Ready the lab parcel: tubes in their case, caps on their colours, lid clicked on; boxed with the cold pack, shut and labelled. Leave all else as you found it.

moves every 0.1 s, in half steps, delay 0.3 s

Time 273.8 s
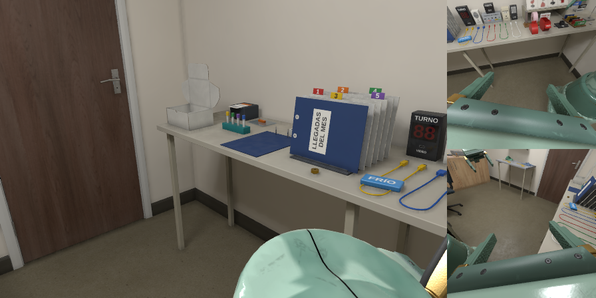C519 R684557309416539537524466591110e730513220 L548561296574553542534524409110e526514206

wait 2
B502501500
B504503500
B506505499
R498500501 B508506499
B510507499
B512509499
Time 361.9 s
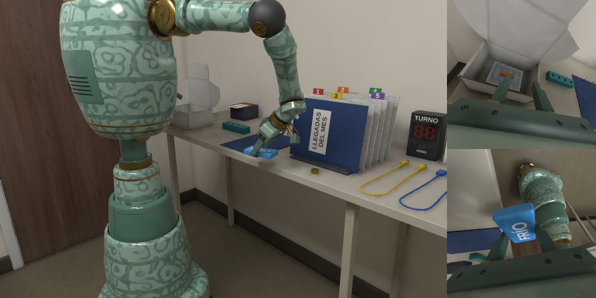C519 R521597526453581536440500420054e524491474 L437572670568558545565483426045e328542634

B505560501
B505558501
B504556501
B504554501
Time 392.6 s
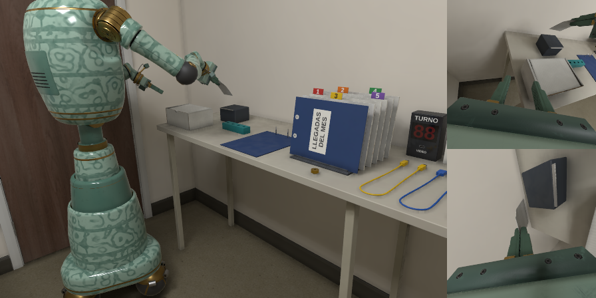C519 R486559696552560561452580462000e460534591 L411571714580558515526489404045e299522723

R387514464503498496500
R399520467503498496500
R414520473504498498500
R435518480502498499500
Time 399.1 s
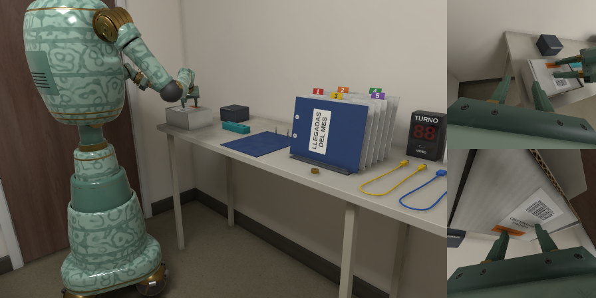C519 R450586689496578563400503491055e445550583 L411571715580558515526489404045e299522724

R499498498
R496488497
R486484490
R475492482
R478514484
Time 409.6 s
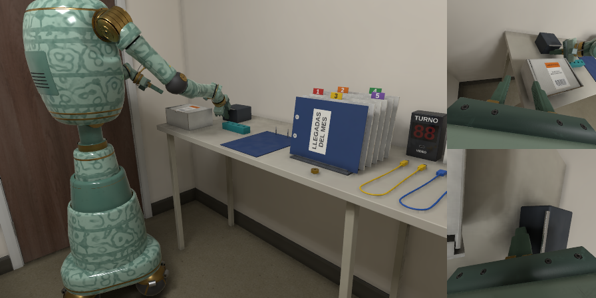C519 R499604691526575561530433569000e449544598 L411571714580558515526489404045e299522723

R520498517504506498500
R521498518502504499500
R501504502500500500500
R496504497
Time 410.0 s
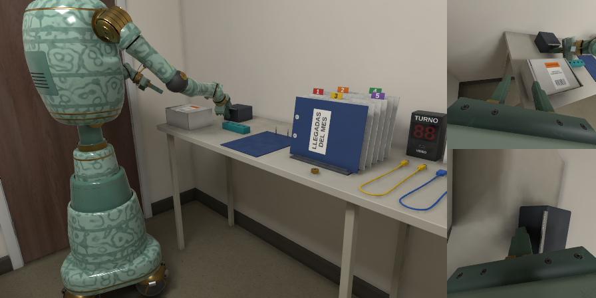C519 R501604693528575561531433568000e449543601 L411571714580558515526489404045e299522723

hold
hold
hold
hold
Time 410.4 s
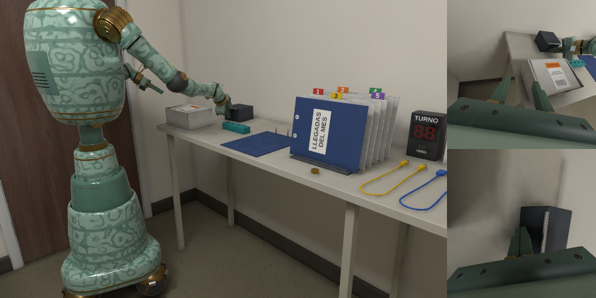C519 R501604693528575560532434568000e448543601 L412571715580558515526489404045e299522724

R502500499502502499500
R501502497
R499504498
R499506498499502498500
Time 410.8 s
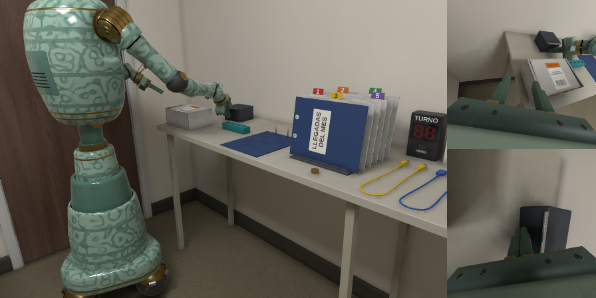C519 R501604693528574561532433567000e448543601 L412571715580558515526489404045e299522724

R500508500
R501508502
R504504503
R507498505
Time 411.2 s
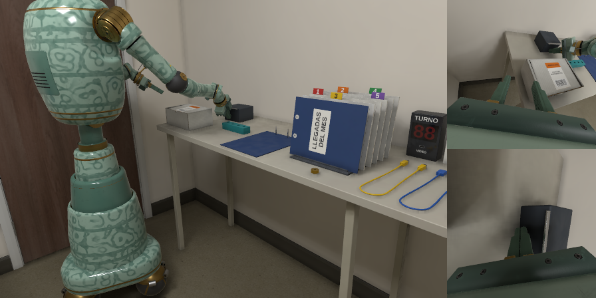C519 R502605693530574561532433567000e448543601 L412571715580558515526489404045e299522724

R507496505500502500500
R511494508
R514492510502502499500
R517492511
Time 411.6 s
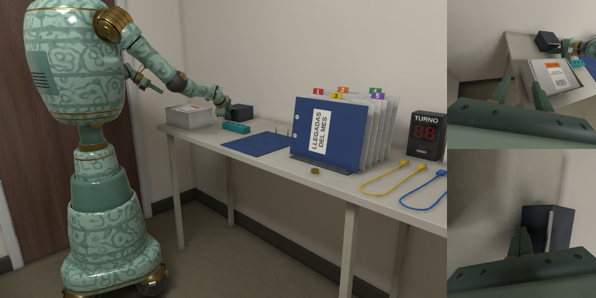C519 R502606694530574560532433567000e448543603 L411571715580558515526489404045e299522723

R517492511
R516492514502502499500
R517492516
R517492516
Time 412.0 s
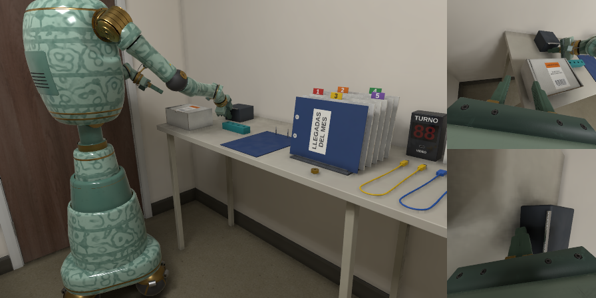C519 R503605694530574560533433567000e448542604 L411571714580558515526489404045e299522723

R517492516
R517490516504502498500
R518492518
R517490516501502497500
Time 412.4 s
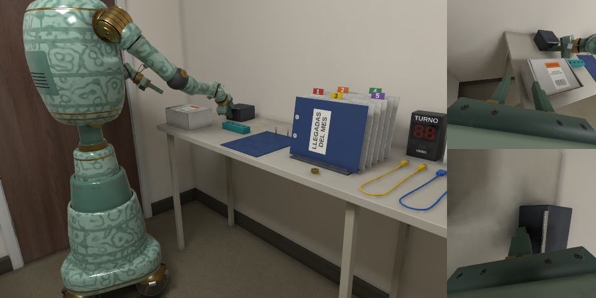C519 R504604695530575559534433567000e449540606 L411571714580558515526489404045e299522724

R501504502500500500500
hold
hold
hold
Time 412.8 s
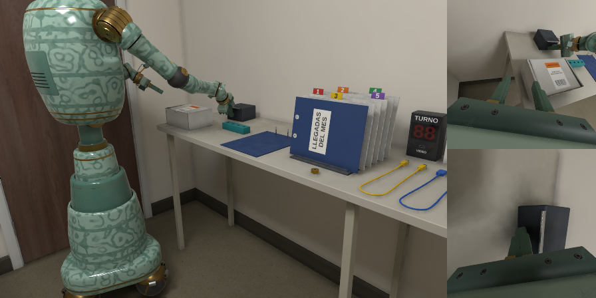C519 R506603696530574560534433566000e449539608 L411571714580558515526489404045e299522723

hold
R498498496
R496492493
R492484484
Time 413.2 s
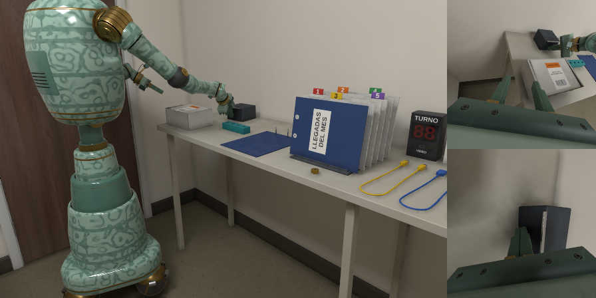C519 R505604697530575559534433566000e449539608 L411571715580558515526489404045e299522724

R488476477
R486466469
R486456464
R489446456
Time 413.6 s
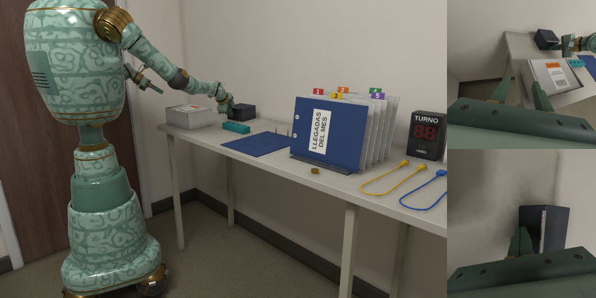C519 R505602695530575559534433566000e449541604 L412571715580558515526489404045e299522724

R491440448
R493440438
R493442429500498500540
R492444421500498500540
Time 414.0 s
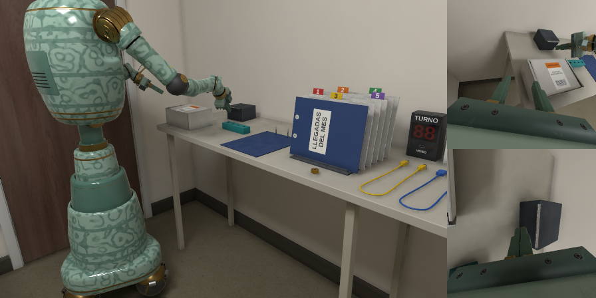C519 R502593687531574559534433566000e450545591 L412571715580558515526489404045e299522724

R492446416498500501540
R494452424498500501521
R494460436e513470430
R496472453
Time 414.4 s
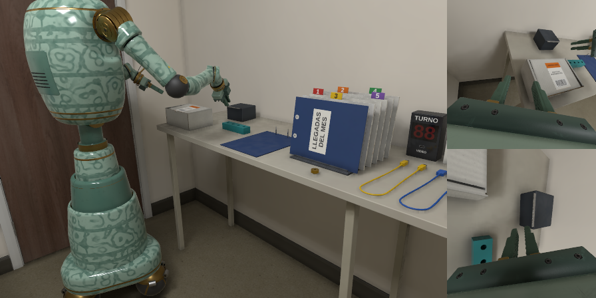C519 R501581672531574560534433566029e452544574 L412571715580558515526489404045e299522724

R498482470
R500492487
hold
R500500500
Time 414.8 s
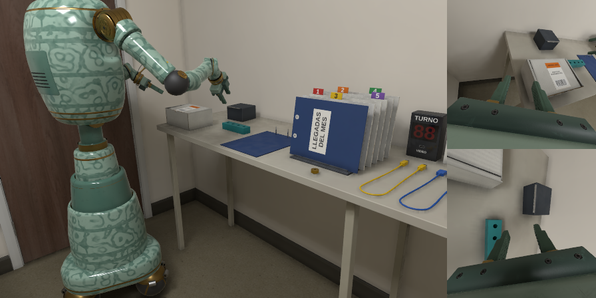C519 R499572658531575559534433566050e454539559 L412571715580558515526489404045e299522723

hold
hold
hold
hold
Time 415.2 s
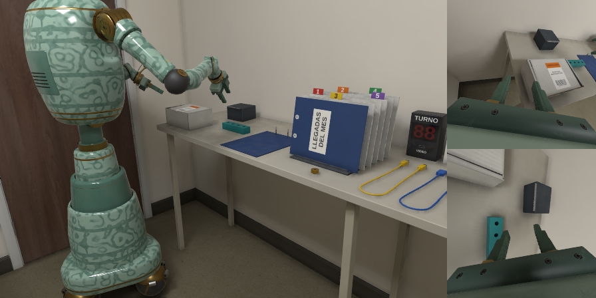C519 R499571656530575559534434567050e455538558 L412571715580558515526489404045e299522723

hold
hold
hold
hold
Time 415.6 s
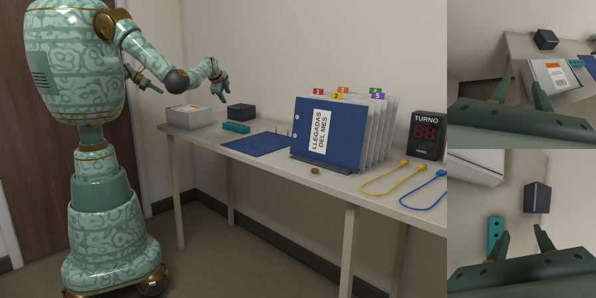C519 R499571656530575559534434567050e454538558 L412571715580558515526489404045e299522723

hold
hold
hold
hold
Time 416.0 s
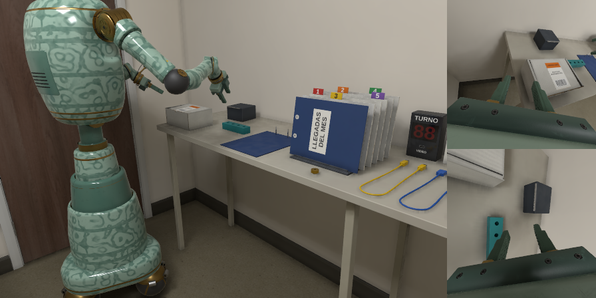C519 R499571656530575559534434567050e454538558 L412571715580558515526489404045e299522723

done
